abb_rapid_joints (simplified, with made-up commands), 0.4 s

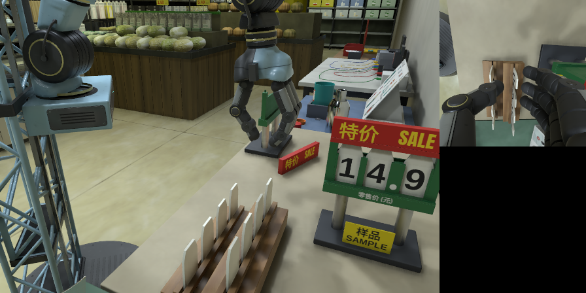R joints 21 21 -24 117 16 38 -16, 500 -391 221, 9 -6 -99, 76 -64 11, 30, tips 0 -28 176, 30 26 178, 0 25 178, -30 25 178. Torso joints 506. Camera 228 -975 466, 25 88 -40, 96 -28 0
MoveAbsJ [21.4,21.4,-24.5,116.7,15.8,38.5,-15.8], v10, fine, tool0;
g_MoveTo 29.7;
Set_thumb [0.0,-27.6,175.8];
Set_index [30.3,25.6,178.4];
Set_middle [0.0,25.3,177.9];
Set_ring [-30.3,25.1,177.9];
Set_torso [506.3];

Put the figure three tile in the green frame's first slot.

MoveAbsJ [32.3,26.8,-22.4,113.8,19.8,36.4,-27.4], v300, fine, tool0;
g_MoveTo 29.8;
Set_thumb [0.0,-27.8,175.6];
Set_index [30.3,25.2,178.4];
Set_middle [0.0,24.6,178.1];
Set_ring [-30.3,24.9,178.6];
